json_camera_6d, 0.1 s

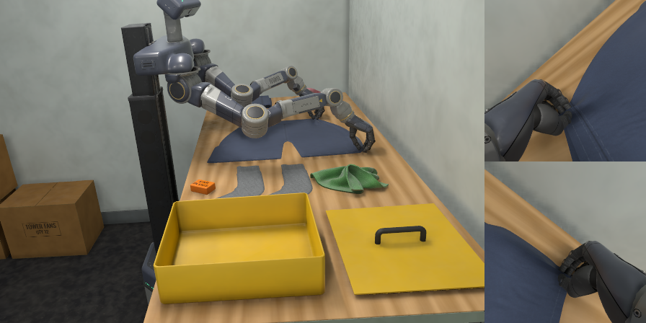R 450 -54 1697, 8 92 38, 100 -7 -5, 2, tips 16 42 122, 21 59 124, 4 59 124, -12 57 122, -28 59 109. L 337 -208 2096, 8 92 38, -100 7 4, 1, tips 17 -44 120, 21 -59 124, 4 -61 124, -12 -58 122, -28 -60 109. Base. Camera 639, -8 -92 -38
{"right": {"position": [0.450, -0.054, 1.697], "rotation": [0.019, -0.380, 0.925, 0.997, -0.065, -0.047], "gripper": 0.002, "thumb": [0.016, 0.042, 0.122], "index": [0.021, 0.059, 0.124], "middle": [0.004, 0.059, 0.124], "ring": [-0.012, 0.057, 0.122], "little": [-0.028, 0.059, 0.109]}, "left": {"position": [0.337, -0.208, 2.096], "rotation": [-0.015, 0.380, -0.925, -0.997, 0.068, 0.044], "gripper": 0.001, "thumb": [0.017, -0.044, 0.120], "index": [0.021, -0.059, 0.124], "middle": [0.004, -0.061, 0.124], "ring": [-0.012, -0.058, 0.122], "little": [-0.028, -0.060, 0.109]}, "base": [0.000, 0.000, 0.000]}

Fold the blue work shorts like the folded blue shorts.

{"right": {"position": [0.447, -0.053, 1.697], "rotation": [0.019, -0.380, 0.925, 0.997, -0.065, -0.047], "gripper": 0.000, "thumb": [0.018, 0.062, 0.113], "index": [0.020, 0.046, 0.120], "middle": [0.004, 0.052, 0.122], "ring": [-0.012, 0.056, 0.122], "little": [-0.028, 0.059, 0.109]}, "left": {"position": [0.335, -0.205, 2.098], "rotation": [-0.015, 0.381, -0.925, -0.997, 0.062, 0.042], "gripper": 0.000, "thumb": [0.020, -0.067, 0.108], "index": [0.020, -0.041, 0.117], "middle": [0.004, -0.052, 0.121], "ring": [-0.012, -0.057, 0.122], "little": [-0.028, -0.058, 0.109]}, "base": [0.000, 0.000, 0.000]}
